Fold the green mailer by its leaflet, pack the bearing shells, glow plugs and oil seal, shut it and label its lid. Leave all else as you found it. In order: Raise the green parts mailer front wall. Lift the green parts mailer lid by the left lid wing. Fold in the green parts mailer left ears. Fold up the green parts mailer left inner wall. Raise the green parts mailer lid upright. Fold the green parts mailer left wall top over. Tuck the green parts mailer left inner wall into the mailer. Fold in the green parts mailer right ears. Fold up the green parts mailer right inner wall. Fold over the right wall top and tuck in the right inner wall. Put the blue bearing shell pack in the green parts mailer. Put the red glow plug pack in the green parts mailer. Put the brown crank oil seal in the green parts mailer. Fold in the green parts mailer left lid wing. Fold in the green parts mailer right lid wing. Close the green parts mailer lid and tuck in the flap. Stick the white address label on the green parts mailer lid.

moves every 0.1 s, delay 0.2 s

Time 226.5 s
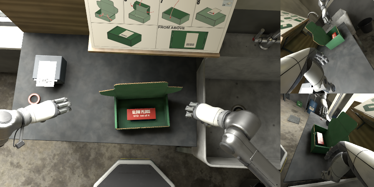C578 R559742276500600500414500551039t514523634i525579636m506579635r489580631e627691191 L415746286505598521406511469075t511495634i525404636m507403636r489403632e346647217

L459507515503519502500e506511509
L459507515502519502500e509512514
L459508516502518502500e513514520
L462510516502517503500
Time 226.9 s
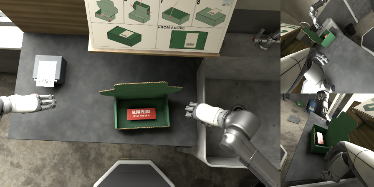C578 R559742277500600500414500551039t514523634i525579636m506579635r489580631e627691191 L397749294509597524401510497075t511495634i525404636m507403636r489403632e347650219

L472514512502513502500
L484518506501507502500
L494512502500503502500
L499504500
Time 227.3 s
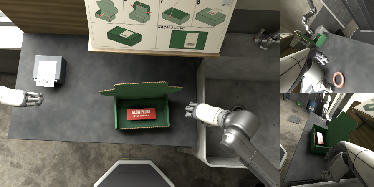C578 R559742277500600500414500551039t514523634i525579636m506579635r489580631e627691191 L383754300513596524402508519075t511495634i525404636m507403636r489403632e353657226

hold
hold
hold
L501499499
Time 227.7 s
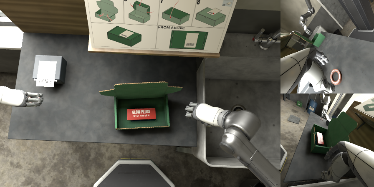C578 R559742276500600500414500551039t514523634i525579636m506579635r489580631e627691191 L382757300512596524402507521075t511495634i525404636m507403636r489403632e355660228

L500502500
L499509501
L499514501
L499517502
L499516502
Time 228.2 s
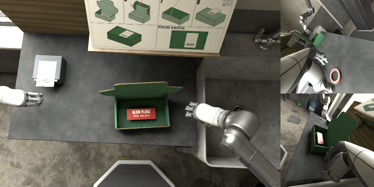C578 R559742276500600500414500551039t514523634i525579636m506579635r489580631e627691191 L382758301512596524402506521075t511495634i525404636m507403636r489403632e356661229

L501514501
L501508499
L501503499
hold
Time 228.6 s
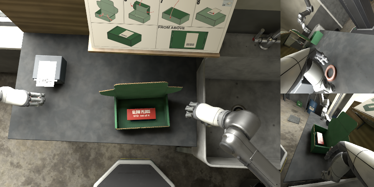C578 R559742277500600500414500551039t514523634i525579636m506579635r489580631e627691191 L381766302512596524402507521075t511495634i525404636m507403636r489403632e360668231

hold
Lt500498500i500502500m500503500r500503500
Lt501496500i500503500m500505500r500504500
Li500503500m500505500r500504500
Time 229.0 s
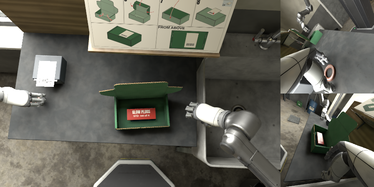C578 R559742276500600500414500551039t514523634i525579636m506579635r489580631e627691191 L381766302511596524402506521075t511495634i525404636m507403636r489403632e361668231

Li500504500m500505500r500504500
Lt501496500m500505500r500505500
Lt501496500i500504500m500505500r500505500
Lt501495500i500504500m500505500r500505500
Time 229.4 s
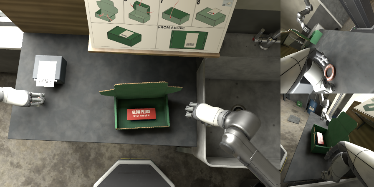C578 R559742277500600500414500551039t514523634i525579636m506579635r489580631e627691191 L381766302511596524402506521069t511494634i525407636m507409636r489407632e361668231

Lt501495500i500504500m500505500r500505500
Lt501495500i500505500m500506500r500505500
Lt501495500i500505500m500506500r500505500
Lt501494500i500506500m500506500r500505500
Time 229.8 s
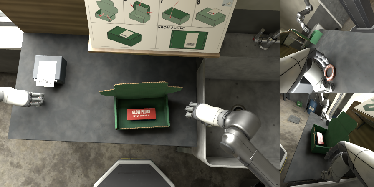C578 R559742277500600500414500551039t514523634i525579636m506579635r489580631e627691191 L381766302511596524402506521061t512491634i525412636m507415636r489414632e361668231

Lt501494500i500506499m500506499r500506500
Lt501494500i500506499m500506499r500506500
Lt501494500i500506500m500505500r500506500
Lt500499500m500499500r500506500
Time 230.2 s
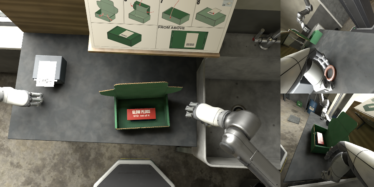C578 R559742277500600500414500551039t514523634i525579636m506579635r489580631e627691191 L381766302511596524402506521051t512488634i525419636m507422635r489420632e361668231

Lt500496500i500499500m500500499r500504500
Lt501491499i499501499m500501499
Lt501486499i499503499m500503499
L501497498t501486499i499506499
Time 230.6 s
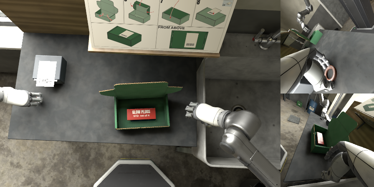C578 R559742276500600500414500551039t514523634i525579636m506579635r489580631e627691191 L381766302511596524402506521048t512488634i525423636m507424635r489428632e361668231

L501492497t501487499i500507499m500505499
L500487497t500488499i500509498r500501500
L499483497t500489499
L500486498t500489499
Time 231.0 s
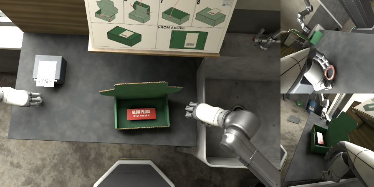C578 R559742277500600499414500551039t514523634i525579636m506579635r489580631e627691191 L381765302511596524402506521045t513484634i525421635m507424635r489428632e360667231

L500492499t500488499
Lt500488499
Lt500488499
Lt500488499
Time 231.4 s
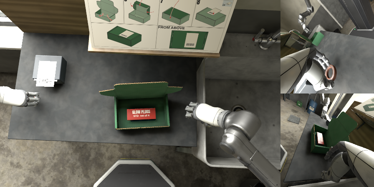C578 R559742276500600500414500551039t514523634i525579636m506579635r489580631e627691191 L381760301511596524402506521045t513485634i526422635m507425635r489429632e357663229

Lt500488499
Lt500488499
L501499498t500488499
Lt500488499
Lt500488499
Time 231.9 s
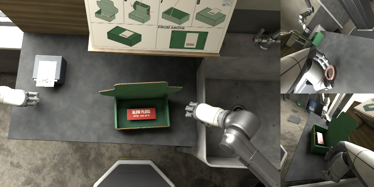C578 R559742277500600500414500551039t514523634i525579636m506579635r489580631e627691191 L381760301511596524402506521045t513485634i526422635m507425635r489429632e357663229

Lt500488499
Lt500488499m500503500
L503498499t500488499
L514493497500499500500t500488499
L527488494500498500500t500488498
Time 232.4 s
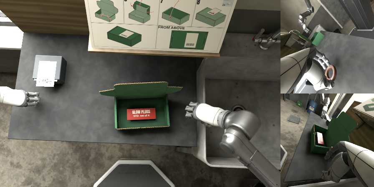C578 R559742277500600500414500551039t514523634i525579636m506579635r489580631e627691191 L381761301511596524402506521045t513485634i526422635m507425635r489429632e357663229

L538484492500498500500t500488498
L546482491500497500500t500488498
L550480491500497499500t500488499i498508499
L550480490500497499500t500488499m500503499
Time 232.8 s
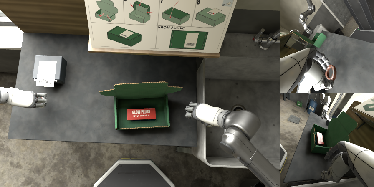C578 R559742277500600499414500551039t514523634i525579636m506579635r489580631e627691191 L391757299510596524402506518045t513484634i526422635m507425635r489429632e354658227

L550480490500497499500t500488499
L551479490501497499500t500488499
L551480490500497499500t500488499
L551480490500497499500t500488499
